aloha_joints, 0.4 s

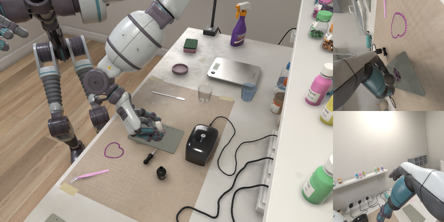R joints 96 35 -22 139 -128 84 -97, 614 -26 440, 29 76 -58, 92 -7 38, 119, tips 21 -14 152, 30 130 154, 6 130 155. L joints -27 144 39 131 45 -93 65, 637 288 42, 4 84 -55, -96 19 21, 24, tips 22 -28 153, 22 -88 154, 9 -56 78. Torso joints 286. Camera 1212 105 700, -67 25 -69, 35 94 0
[-0.478, 2.520, 0.685, 2.282, 0.790, -1.615, 1.129, 0.20, 0.022, -0.028, 0.153, 0.022, -0.088, 0.154, 0.009, -0.056, 0.078, 1.669, 0.611, -0.382, 2.424, -2.234, 1.472, -1.692, 1.00, 0.021, -0.014, 0.152, 0.030, 0.130, 0.154, 0.006, 0.130, 0.155, 0.286]

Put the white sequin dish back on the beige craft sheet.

[-0.487, 2.405, 0.761, 2.287, 0.807, -1.570, 1.070, 0.07, 0.022, -0.038, 0.151, 0.024, -0.077, 0.153, 0.009, -0.055, 0.079, 1.673, 0.610, -0.382, 2.424, -2.233, 1.474, -1.690, 1.00, 0.021, -0.014, 0.152, 0.030, 0.130, 0.154, 0.006, 0.130, 0.155, 0.286]
